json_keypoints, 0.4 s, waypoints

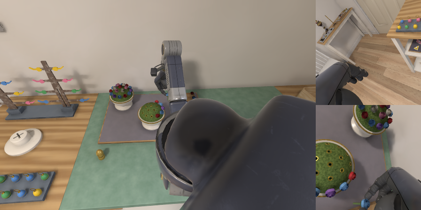R 329 -613 157, -42 -5 -90, 89 -20 -41, 7, tips 15 31 124, 15 63 125, 7 44 71, -10 40 63, -21 40 57. L 422 442 294, 0 0 -100, -100 0 0, 96, tips 15 12 123, 21 -106 124, 4 -106 125, -13 -107 122, -28 -104 102. Base. Head -60 43. Camera 73 -72 638, 36 -63 -68, -87 -50 0
{"right": {"points": [380.1, -607.4, 265.9, 317.2, -610.7, 162.9, 341.1, -616.1, 152.0], "thumb": [15.3, 31.5, 123.9], "index": [15.3, 62.7, 124.8], "middle": [6.6, 43.9, 70.7], "ring": [-9.8, 40.4, 62.6], "little": [-21.3, 39.6, 56.5]}, "left": {"points": [422.5, 442.5, 414.2, 364.2, 442.4, 294.4, 480.2, 442.3, 294.1], "thumb": [15.1, 12.0, 123.1], "index": [21.1, -105.7, 124.2], "middle": [4.0, -106.2, 125.3], "ring": [-12.5, -106.9, 121.5], "little": [-28.1, -104.4, 102.2]}, "base": [0.0, 0.0, 0.000], "head": [-1.051, 0.751]}

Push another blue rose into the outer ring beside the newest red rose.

{"right": {"points": [470.7, -627.2, 259.1, 396.2, -610.2, 165.8, 416.1, -612.6, 152.5], "thumb": [15.2, 33.6, 123.5], "index": [15.4, 60.8, 124.4], "middle": [6.5, 43.8, 70.6], "ring": [-9.9, 40.6, 62.5], "little": [-20.8, 39.5, 56.8]}, "left": {"points": [422.7, 442.5, 414.2, 364.4, 442.2, 294.4, 480.4, 442.1, 294.1]}, "base": [-0.2, -0.1, 0.000], "head": [-1.048, 0.751]}
